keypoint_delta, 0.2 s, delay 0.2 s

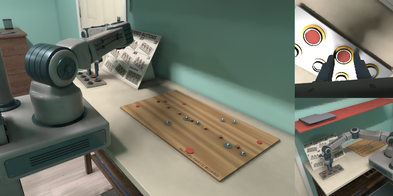R -306 451 1278, 0 100 1, 95 0 -30, 37. Base. Camera 484, 1 43 90, 100 -2 0

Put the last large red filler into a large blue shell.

R512479486500499501499499498 B500500500
